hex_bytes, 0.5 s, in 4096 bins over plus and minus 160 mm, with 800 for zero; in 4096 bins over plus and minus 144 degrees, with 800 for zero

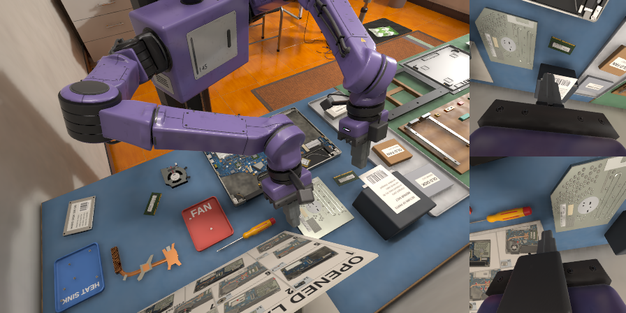R 111 532 234, 20 91 -37, 89 0 45, 0. L 276 473 350, 16 94 -30, 87 1 50, 0. Base. Camera 1390, -3 78 62, 100 4 0

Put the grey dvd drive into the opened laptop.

81B800829800800800FEB84C75DA6B8017E7811FFF800800800
